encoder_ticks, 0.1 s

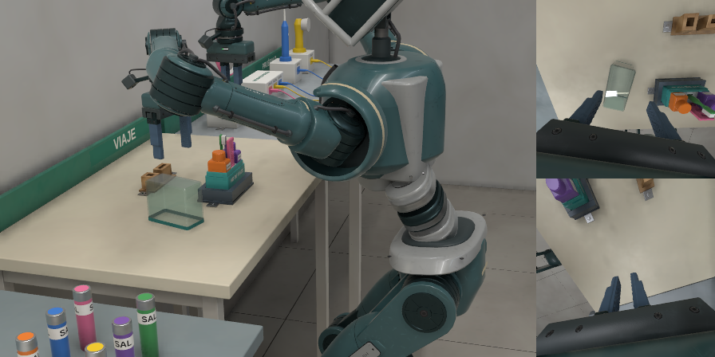R joints 138 32 -126 93 -51 84 138, 458 -179 184, -1 0 -100, 100 -4 -1, 19. L joints 128 49 -110 110 -63 92 48, 402 209 155, -1 0 -100, -16 -99 1, 77. Torso joints 293. Base. Camera -419 1525 617, 40 -86 -33, -91 -41 -3
3620,2416,611,3108,1469,3005,3616,19,3504,2607,802,3300,1326,3090,2594,77,293,0,0,2048

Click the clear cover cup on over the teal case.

3621,2416,611,3109,1469,3005,3617,19,3479,2634,787,3320,1287,3073,2568,77,293,0,0,2048
